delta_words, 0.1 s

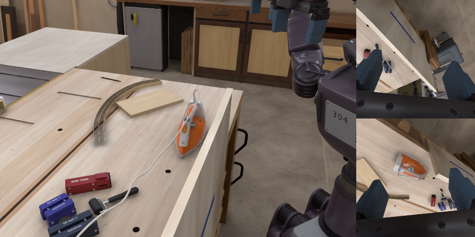R 303 246 1172, 0 100 0, 42 0 -91, 94. L 264 193 729, 0 100 0, 46 0 -89, 94. Camera 754, 0 50 87, 100 -1 0

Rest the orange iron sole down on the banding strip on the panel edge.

R left 17 down 25 away 26 cw 13 close 4 L right 0
